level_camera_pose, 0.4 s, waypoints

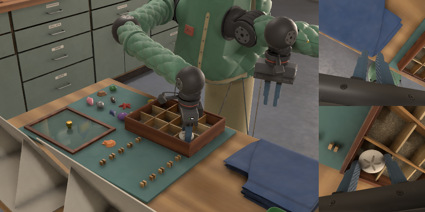R 89 756 1206, -2 99 14, -9 -14 99, 48. L 328 591 1123, 0 100 0, -92 0 40, 16. Base. Camera 822, 0 48 88, 100 0 0
R522689551498599514491486599048 L582648531500600500408500540016 B500500500

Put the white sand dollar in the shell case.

R522691551499600502491497600042
